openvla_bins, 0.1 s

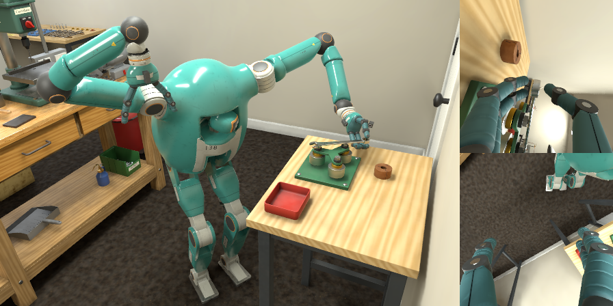R -238 -121 1093, 5 86 50, 86 -29 41, 126, tips 0 -75 146, 12 74 147, -12 74 147. L 481 -46 1323, 8 58 -81, 7 -81 -58, 25, tips 0 21 145, 12 -20 147, -12 -21 147. Base. Camera 1591, -5 -86 -50

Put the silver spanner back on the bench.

128 128 128 128 128 128 255 128 128 128 128 128 128 128 128 128 127 125 133 128 128 128 52 128 128 128 128 128 128 128 128 128 128 128 128
